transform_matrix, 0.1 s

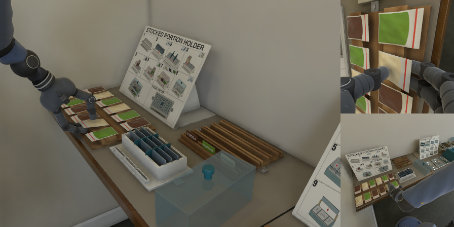R 577 103 39, 56 4 -83, -83 -4 -56, 27, tips 0 -25 176, 15 24 178, -15 24 178. Base. Camera 343 -853 518, 45 78 -44, 86 -50 -1
matrix: 0.054 -0.830 0.556 0.577 -0.999 -0.041 0.036 0.103 -0.007 -0.557 -0.831 0.039; gripper: 0.027; thumb: 0.000 -0.025 0.176; index: 0.015 0.024 0.178; middle: -0.015 0.024 0.178
base: 0.000 0.000 0.000

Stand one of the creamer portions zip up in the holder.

matrix: 0.054 -0.830 0.555 0.575 -0.999 -0.041 0.035 0.102 -0.006 -0.556 -0.831 0.037; gripper: 0.019; thumb: 0.000 -0.021 0.176; index: 0.015 0.019 0.178; middle: -0.015 0.019 0.178
